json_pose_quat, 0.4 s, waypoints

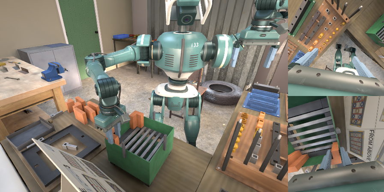R 557 -260 162, 0 0 -100, 91 -42 0, 28. L 340 241 395, 0 0 -100, 0 -100 0, 110. Base. Camera 972 -78 574, -87 -14 -48, -14 99 -2
{"right": {"position": [0.557, -0.260, 0.162], "rotation": [0.000, 0.842, 0.540, 0.000], "gripper": 0.028}, "left": {"position": [0.340, 0.241, 0.395], "rotation": [0.000, 1.000, 0.000, 0.000], "gripper": 0.110}, "base": [0.000, 0.000, 0.000]}

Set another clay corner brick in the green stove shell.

{"right": {"position": [0.547, -0.273, 0.213], "rotation": [-0.001, 0.842, 0.540, -0.002]}}
